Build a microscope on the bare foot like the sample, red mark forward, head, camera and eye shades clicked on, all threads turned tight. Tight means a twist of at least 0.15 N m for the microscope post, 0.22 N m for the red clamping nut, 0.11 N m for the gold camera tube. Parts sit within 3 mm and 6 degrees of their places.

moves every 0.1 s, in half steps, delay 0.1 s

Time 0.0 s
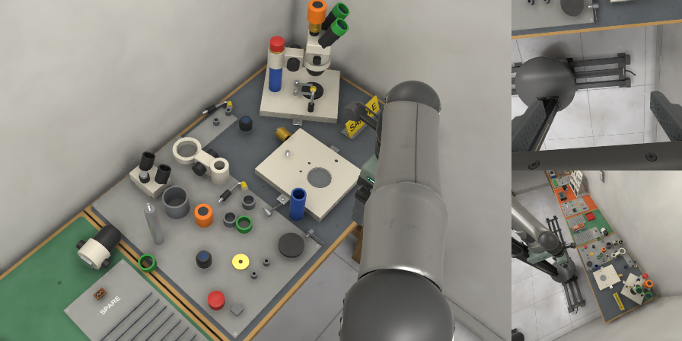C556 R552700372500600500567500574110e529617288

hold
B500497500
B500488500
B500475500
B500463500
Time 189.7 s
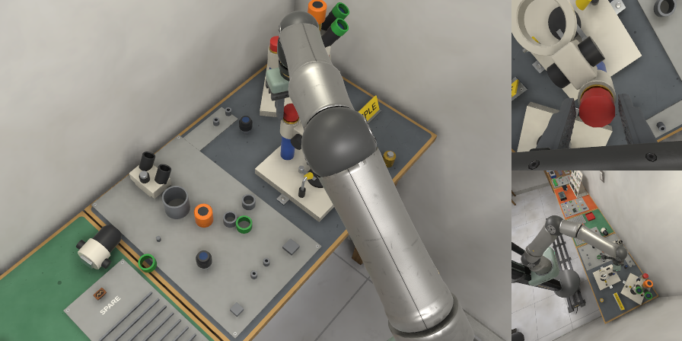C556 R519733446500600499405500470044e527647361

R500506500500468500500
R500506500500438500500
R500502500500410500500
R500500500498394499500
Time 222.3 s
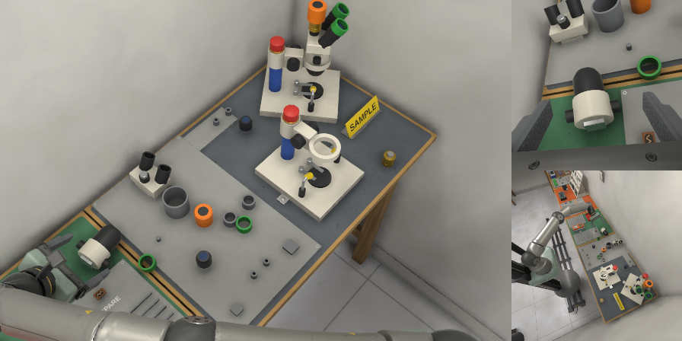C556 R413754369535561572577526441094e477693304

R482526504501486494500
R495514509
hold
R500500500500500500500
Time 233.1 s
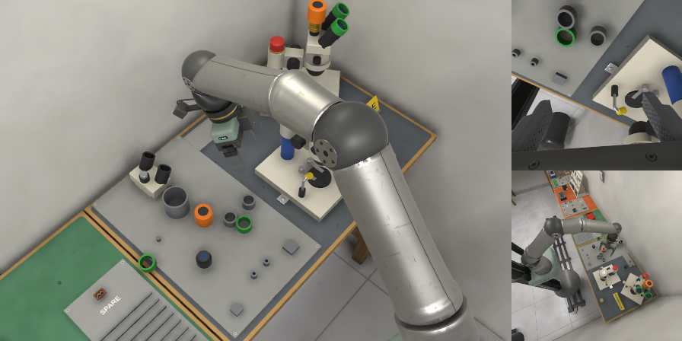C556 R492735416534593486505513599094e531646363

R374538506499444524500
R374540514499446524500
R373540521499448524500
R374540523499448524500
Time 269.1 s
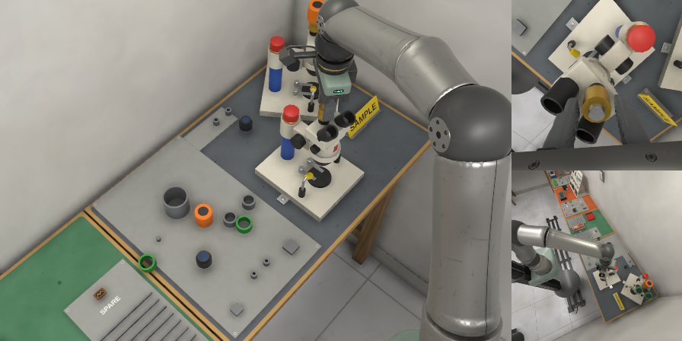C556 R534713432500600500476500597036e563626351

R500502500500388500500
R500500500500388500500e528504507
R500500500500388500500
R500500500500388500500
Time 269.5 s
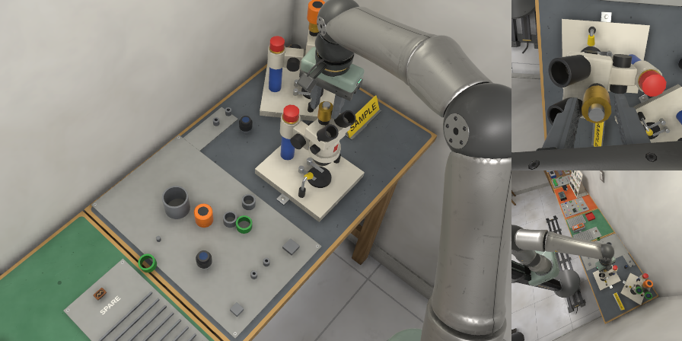C556 R534713432500600501411500546036e568626353

R500500500500388500500
R500500500500412500500
R500500500500458500500
hold
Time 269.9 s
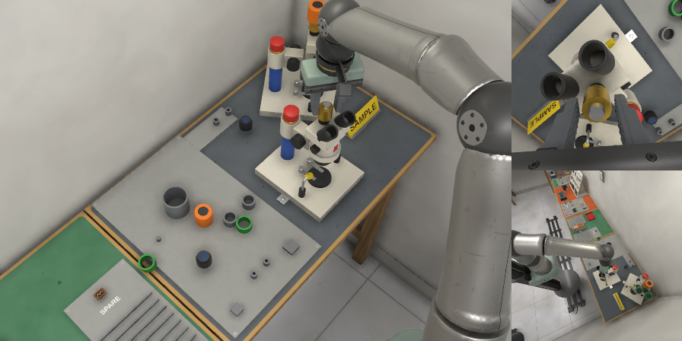C556 R534713432500600501403500477036e573627355

hold
hold
R500500500500500500464
hold
hold
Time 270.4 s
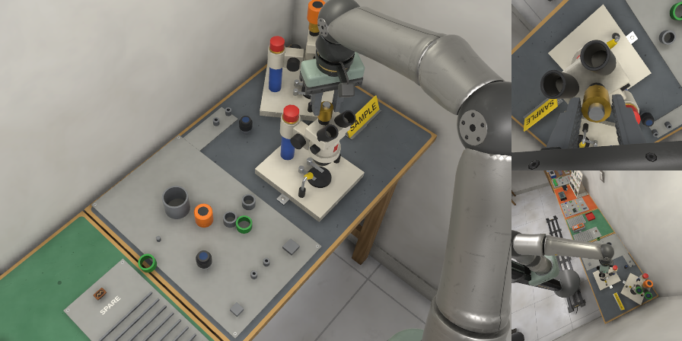C556 R534713432500600501403500475029e573627355

hold
R500500500500514500500
R500500500500540500500
R500500500500568500500
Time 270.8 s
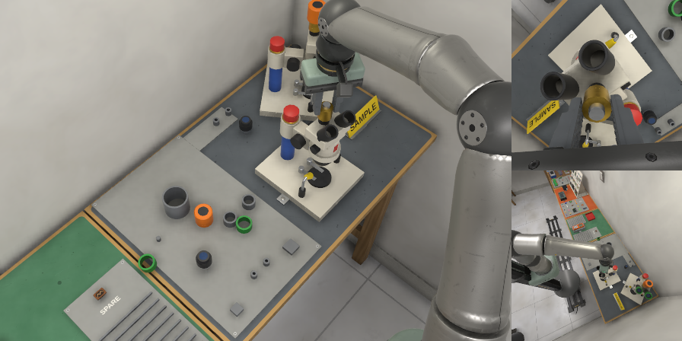C556 R534713432500600501401500484028e573627355

R499500502500594500500
R499500502500608500500
R499500502502612501500
R500500500502612501500
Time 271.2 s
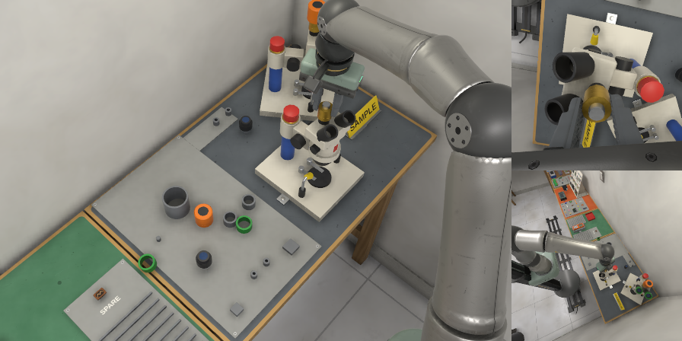C556 R534713432500600500415500553028e569627353

R499500502500612500500
R499500502500612500500
R500500500502614501500
R500500500502614501500
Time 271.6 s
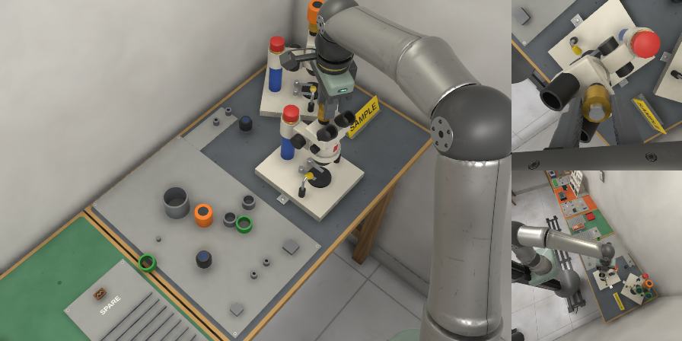C556 R534713432501600500484500599028e564626352

R499500502500612500500
R497500501500612500500
R498500499502614501500
R500502500502612501500
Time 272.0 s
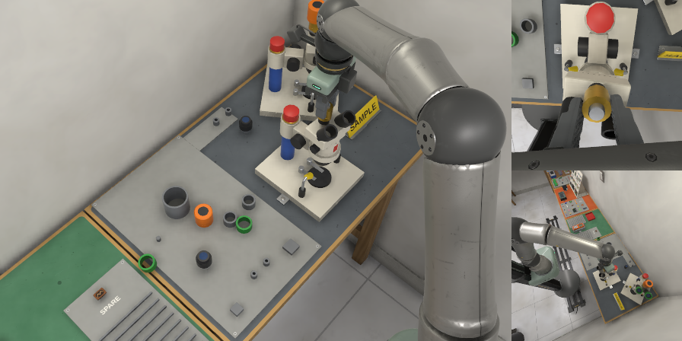C556 R534713432501600500564500577028e559626351

R500504500500612500500
R500506500500612500500
R498510499500612500500
R498516499500612500500
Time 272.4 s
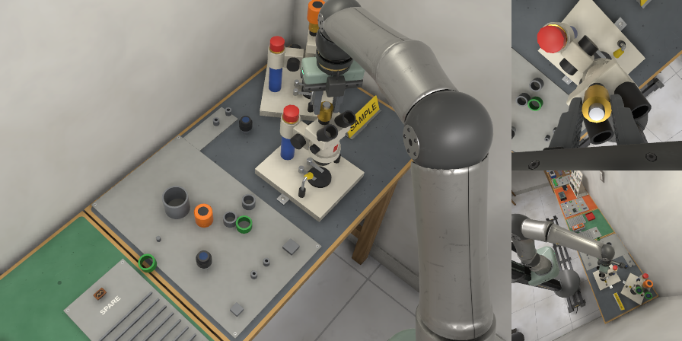C556 R534713432500600500600500502028e555626349

R498520499500614500500
R497522501500614500500
R497522501500612500500
R497522501500612500500e482506500
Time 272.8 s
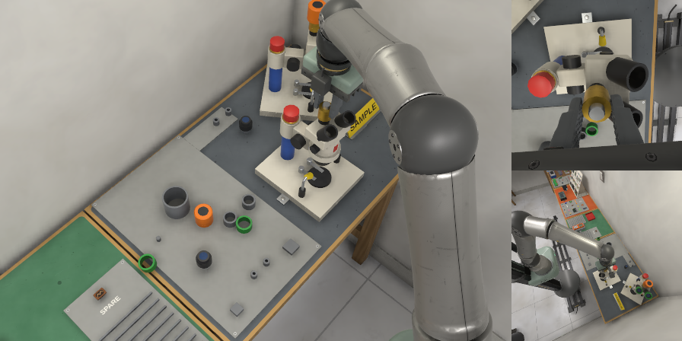C556 R534713432500600500567500426028e550626348

R497522501500612500500
R497522501500602500500
R497522501500582500500
R497522501499560502500
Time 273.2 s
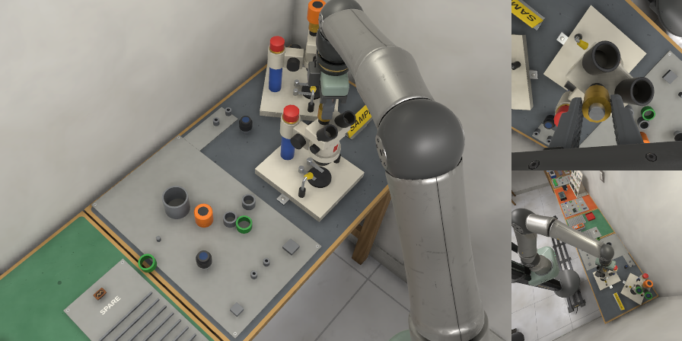C556 R534713432500600501495501400028e547627347

R497522501499542502500
R497522501500526500500
hold
hold
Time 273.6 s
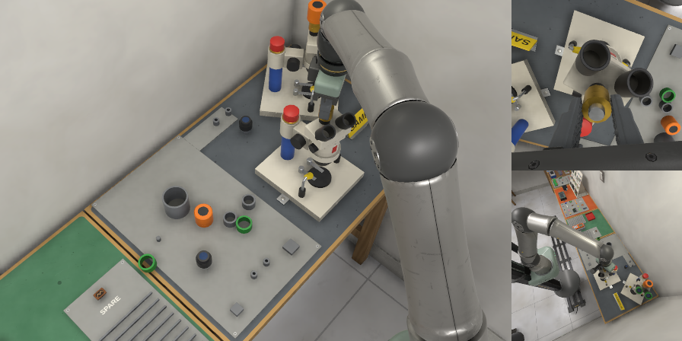C556 R535714433499600501468501405028e545627347

R496510500
R496502500498500499500
R496500498497490501500
R496500498499478502500
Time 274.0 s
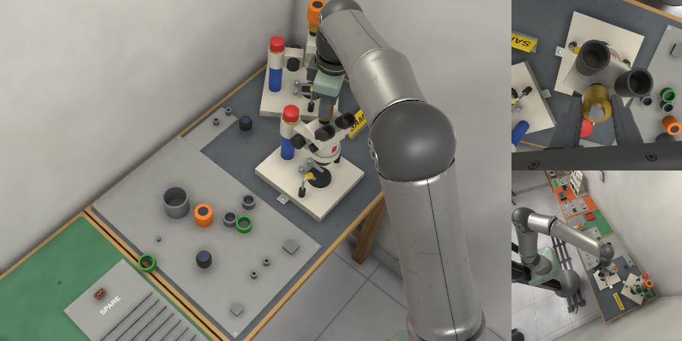C556 R534714433500600501469501405028e544627347

R497500496499474502500
R499500497497476501500
R501500498497486501500
hold
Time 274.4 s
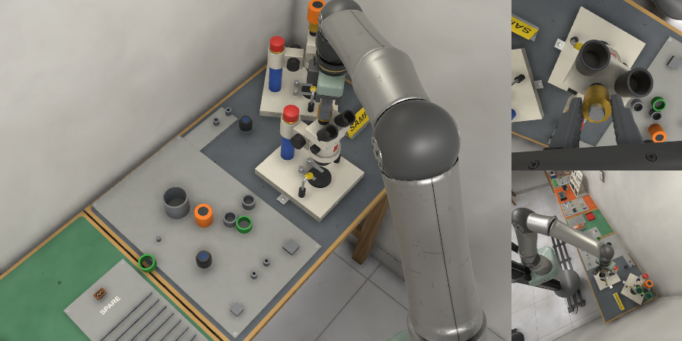C556 R534714432499600501485500401028e545627347

hold
R498500499498496499500
R498500499498492499500
R499500497500494500500
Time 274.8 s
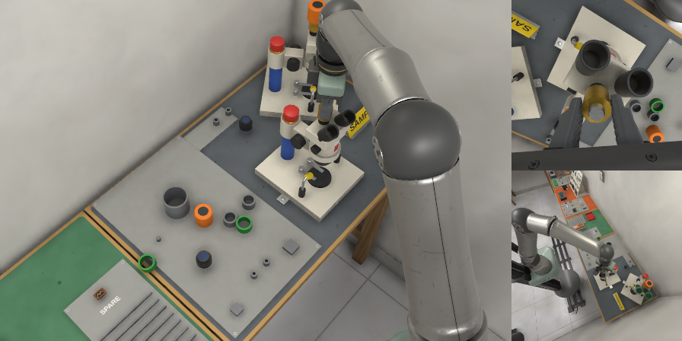C556 R534714432500600501488500401028e546627347

R499500497
hold
hold
R500500500498500499511
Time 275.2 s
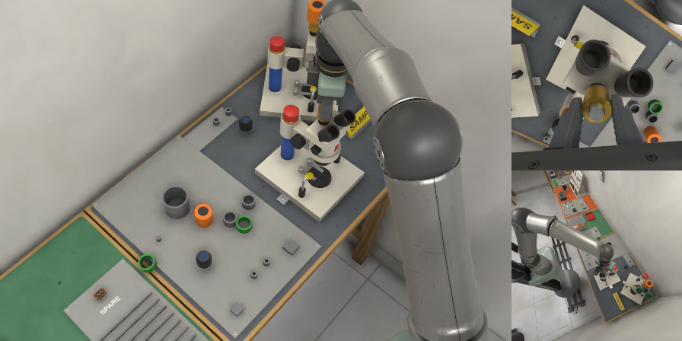C556 R534714432499600501489501401028e546627346

hold
hold
hold
R500496500
R500478500
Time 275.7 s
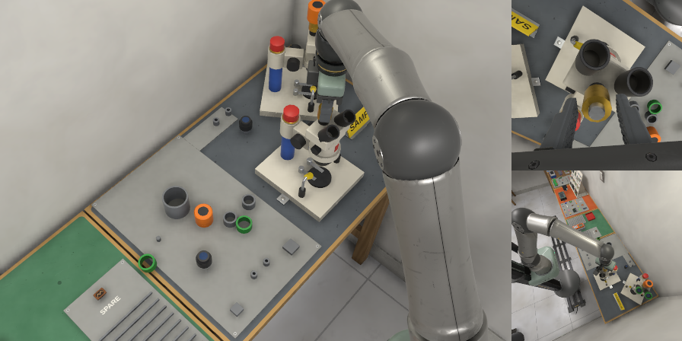C556 R534714432500600500490500401039e546627347

R496462498500496500500
R476466490500480500500
R452486480500464500500
R437514475500450500500
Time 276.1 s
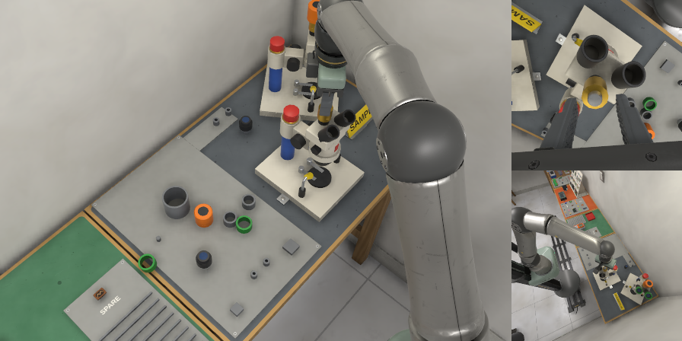C556 R532708431500600500496500400039e546626345

R430536471500442500500
R425546471500440500500
R426546469500440500500
R428548470500442500500
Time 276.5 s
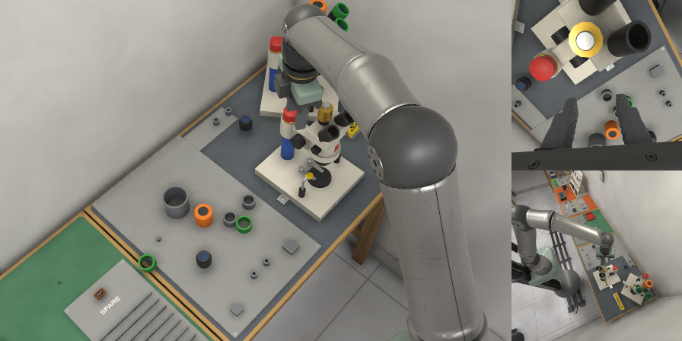C556 R517714425500600500537500407039e543626344

R428550470500442500500
R430550474500440500500
R433552473500440500500
R433554473500440500500
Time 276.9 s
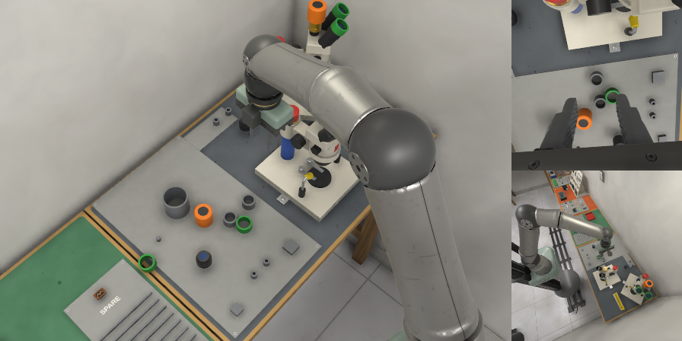C556 R501724419500600500574500433039e538629345

R435556474500440500500
R437556475500442500500
R438556475500442500500
R437558475499440502500
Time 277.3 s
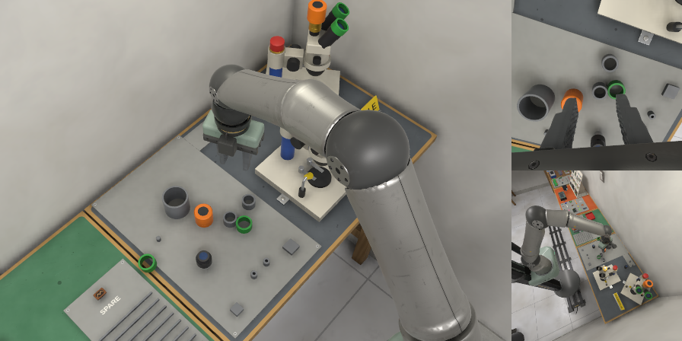C556 R487737413501600500596499473039e532634348

R438558475499440502500
R445554476502446501500
R452548480502456501500
R470542489500472500500
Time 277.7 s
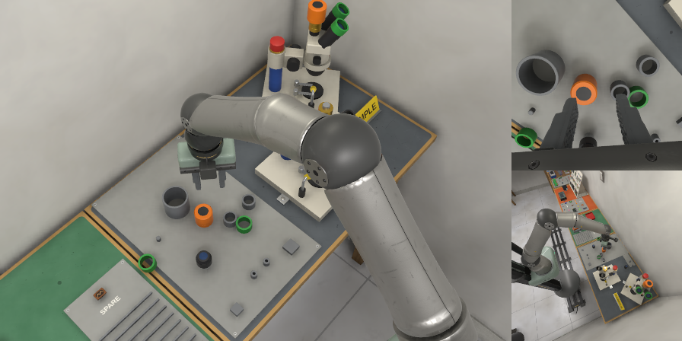C556 R473749408500600500599500517039e525641353

R487536495500486500500
R496522498
hold
hold
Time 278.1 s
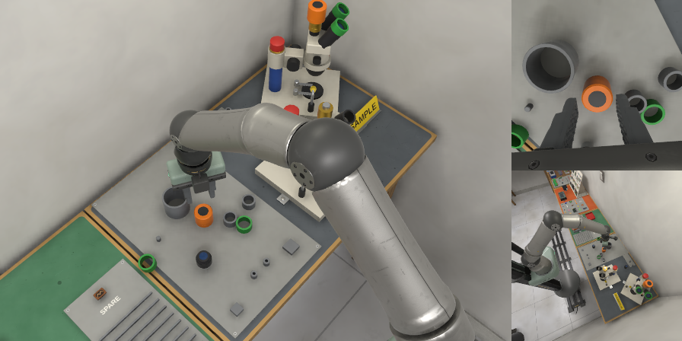C556 R469757406500600500595500530039e522645355

hold
R505520491500500500517
R506542483
R504558484
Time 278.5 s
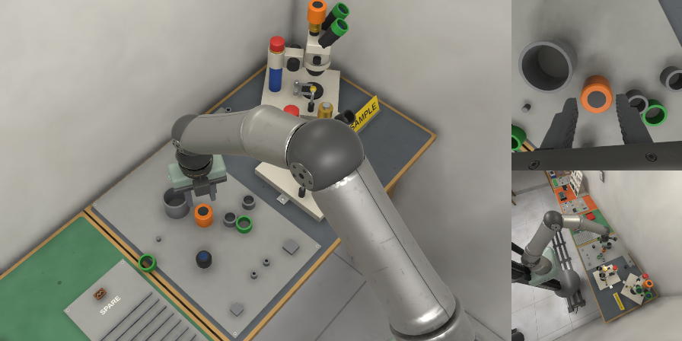C556 R470760405500600500595500530053e521645355

R502562492
R502552496
R501536498
R500518500
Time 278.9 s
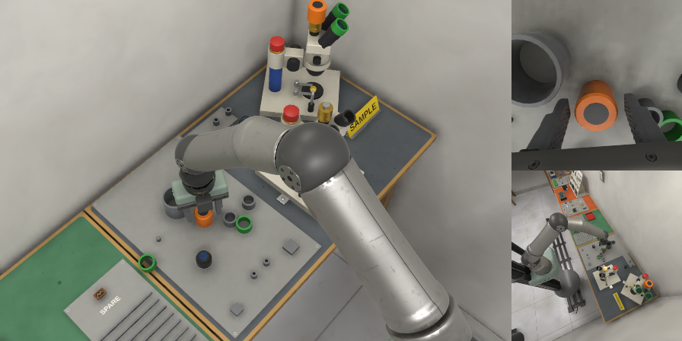C556 R470771403500600500595500530056e518651357

hold
hold
hold
R500500500498500499460
R500500500498500499460
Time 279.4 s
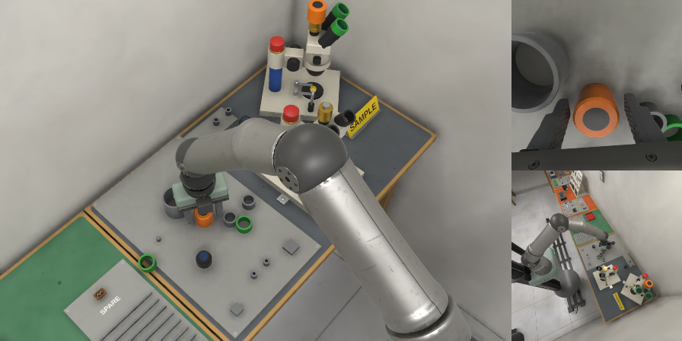C556 R470773403500600500595500530056e517652358

R500500500500500500460
hold
R500496500
R500478500
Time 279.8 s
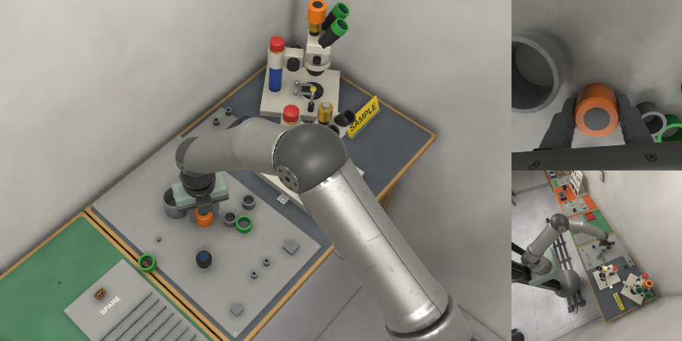C556 R470773403500600500595500530041e517652358

R504458502
R517440506
R529428513
R544412520e553450489
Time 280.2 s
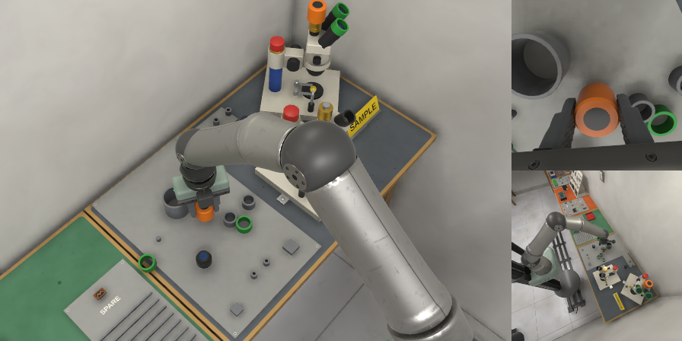C556 R471765404500600500595500530041e521647356

R553402524
R558396527
R558394527
R558394527
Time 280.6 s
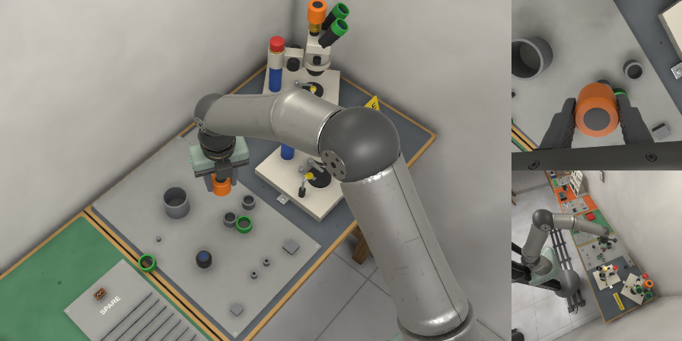C556 R482744409500600500595500530041e533636352

R560394528
R563400530
R569408533
R580416536
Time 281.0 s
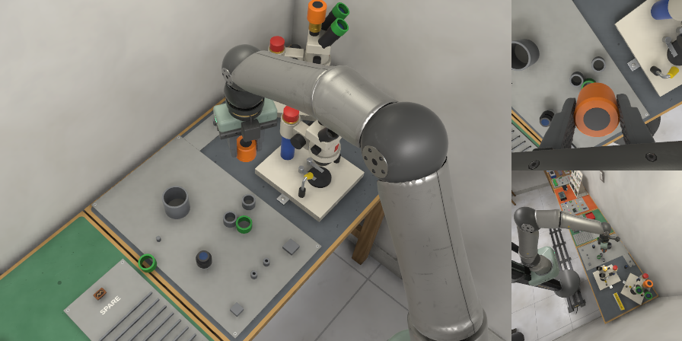C556 R496721415500600500595500530041e544627346

R589428541
R597444547
R602460547498500499500
R598470545
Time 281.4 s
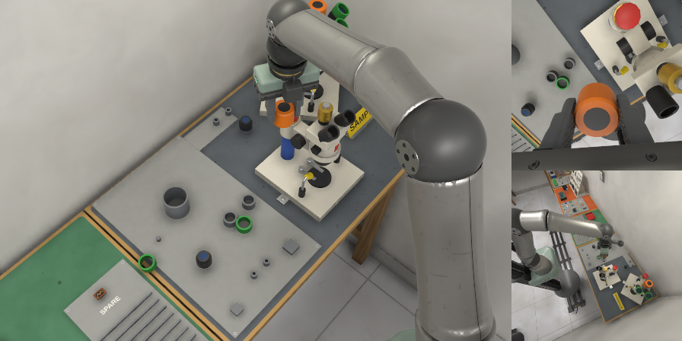C556 R515705424500600500595500530041e552624344

R585480541
R554500525
R527518514
R509518505
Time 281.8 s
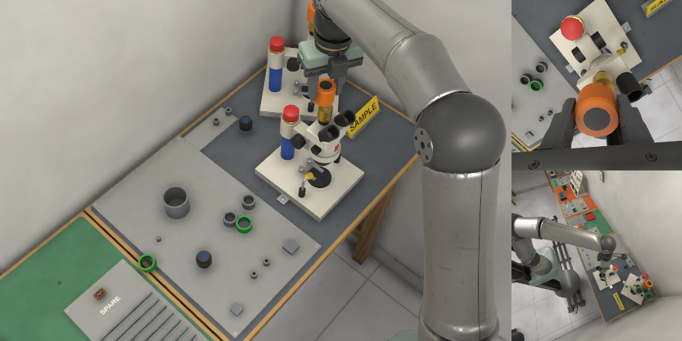C556 R533701432500600499595500530041e558624347

hold
hold
hold
hold
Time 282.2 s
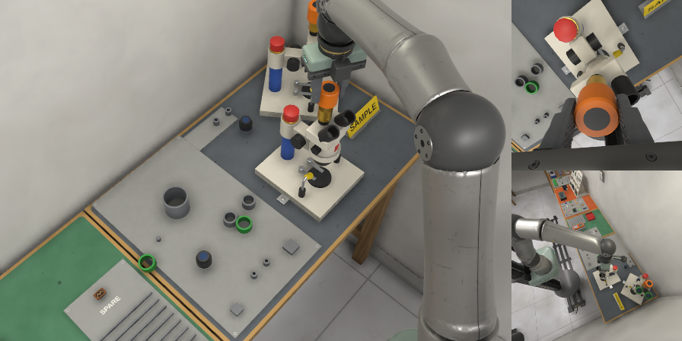C556 R534703432500600499595500530041e558624348

R501504498
R501508498
R500510500
R498512499
R498512499
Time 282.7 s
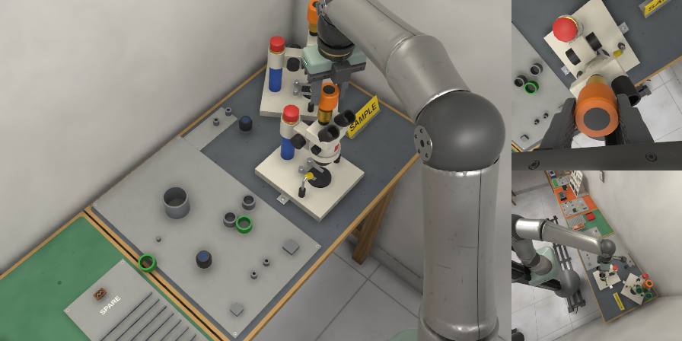C556 R534705432500600499595500530041e558625348

R500510500
R500510500
R500512500
hold
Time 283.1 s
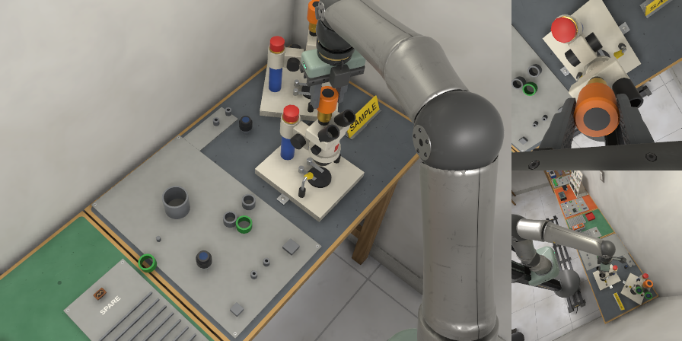C556 R534707432500600499595500530041e558625348

R500500500
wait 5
R500506500
R500512500
R500518500
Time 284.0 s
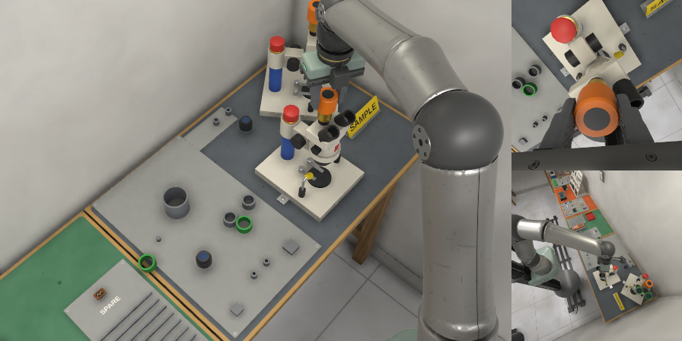C556 R534708432500600500595500530041e558625348

R500524500
R500530500
R498532499
R498534499
hold
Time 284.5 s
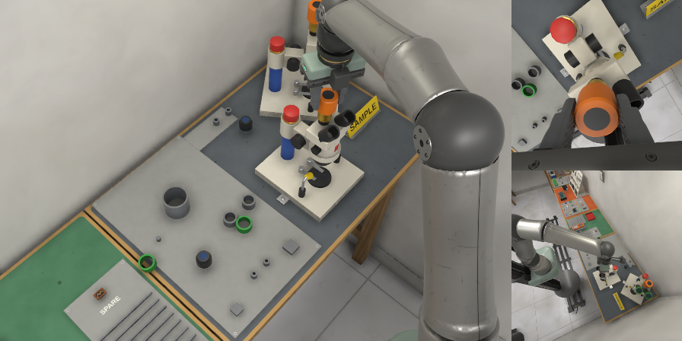C556 R534708432500600500595500530041e558625349

hold
R498532499
R498524499
R498514499
R498506499
R498500499
hold
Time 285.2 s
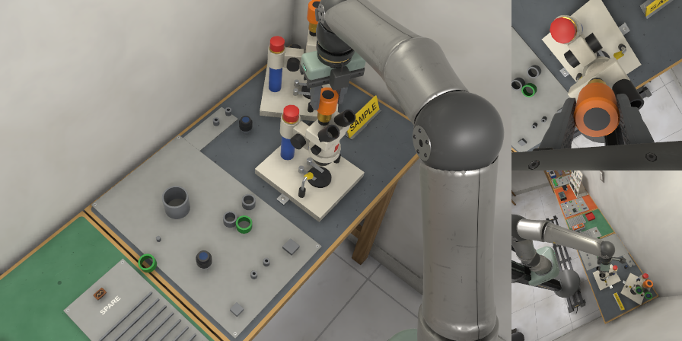C556 R534708432500600500595500530041e558625348

hold
R500500500498500499515
hold
R500500500
